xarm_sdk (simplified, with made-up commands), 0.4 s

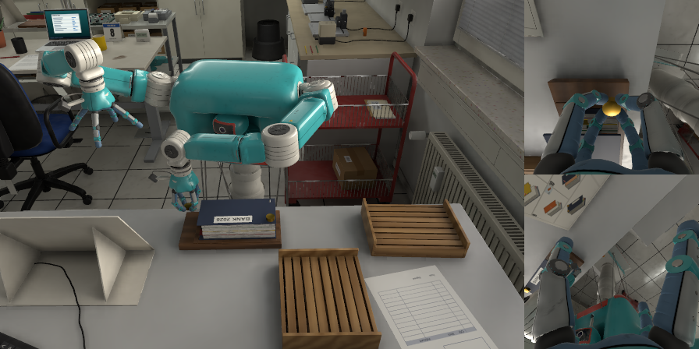R 357 -302 1063, -1 2 -100, -98 -19 1, 126, tips 0 -72 124, 96 0 109, 0 72 124, -96 0 109. L 364 -93 821, 1 1 -100, -56 -83 -1, 18, tips 0 16 122, 16 0 122, 0 -16 122, -16 0 122. Base. Camera 1230 325 1583, -80 -17 -57, -19 98 -2
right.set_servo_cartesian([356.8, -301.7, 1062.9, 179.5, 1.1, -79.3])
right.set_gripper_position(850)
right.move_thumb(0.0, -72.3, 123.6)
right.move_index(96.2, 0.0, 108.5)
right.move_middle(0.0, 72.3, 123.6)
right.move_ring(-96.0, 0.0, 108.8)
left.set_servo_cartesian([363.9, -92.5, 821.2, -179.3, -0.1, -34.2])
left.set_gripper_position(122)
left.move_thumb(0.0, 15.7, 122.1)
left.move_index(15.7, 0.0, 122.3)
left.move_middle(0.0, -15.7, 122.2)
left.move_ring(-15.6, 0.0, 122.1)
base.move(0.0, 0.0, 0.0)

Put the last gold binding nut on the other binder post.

right.set_servo_cartesian([356.8, -301.6, 1062.8, 179.5, 1.1, -79.3])
right.move_thumb(0.0, -71.6, 123.7)
right.move_ring(-95.3, 0.0, 109.0)
left.set_servo_cartesian([362.1, -85.4, 877.0, -179.6, -0.3, -27.9])
left.set_gripper_position(21)
left.move_thumb(0.0, 4.6, 116.4)
left.move_index(-1.4, 0.0, 112.7)
left.move_middle(0.0, 0.3, 114.2)
left.move_ring(0.5, 0.0, 112.9)
base.move(0.0, 0.1, 0.0)
